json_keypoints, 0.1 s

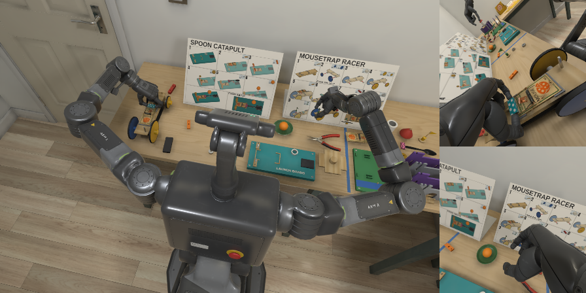R 517 -279 209, 0 41 -91, 100 0 0, 19, tips 15 23 124, 15 71 126, 6 43 74, -10 41 66, -22 40 59. L 503 411 72, 2 -3 -100, 0 100 -3, 21, tips 17 -22 106, 18 -71 108, 6 -45 63, -10 -42 56, -22 -42 51. Base. Camera -267 -39 1023, 55 10 -83, 21 -98 2
{"right": {"points": [516.8, -327.5, 318.1, 497.1, -278.6, 208.6, 536.0, -278.5, 208.6], "thumb": [14.8, 23.1, 124.1], "index": [15.1, 70.8, 125.5], "middle": [6.5, 43.2, 74.0], "ring": [-9.9, 40.8, 66.1], "little": [-21.5, 39.5, 59.1]}, "left": {"points": [501.0, 415.2, 191.9, 503.4, 431.6, 71.3, 503.3, 391.0, 72.7], "thumb": [17.4, -22.3, 106.3], "index": [17.8, -71.0, 108.1], "middle": [6.5, -44.7, 63.0], "ring": [-9.8, -42.0, 56.2], "little": [-22.0, -42.1, 50.9]}, "base": [0.0, 0.0, 0.000]}

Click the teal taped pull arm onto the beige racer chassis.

{"right": {"points": [517.2, -327.1, 318.1, 497.4, -278.2, 208.6, 536.2, -278.2, 208.5], "thumb": [14.9, 22.9, 124.1], "index": [15.0, 70.6, 125.6], "middle": [6.4, 43.0, 73.5], "ring": [-9.9, 40.8, 66.3], "little": [-21.3, 39.5, 58.4]}, "left": {"points": [501.1, 415.4, 191.5, 503.5, 433.8, 70.9, 503.3, 389.0, 72.4], "thumb": [16.9, -20.0, 106.3], "index": [17.2, -74.0, 108.2], "middle": [6.5, -44.3, 63.6], "ring": [-10.0, -41.9, 56.5], "little": [-21.6, -42.1, 50.7]}, "base": [0.0, 0.1, 0.000]}
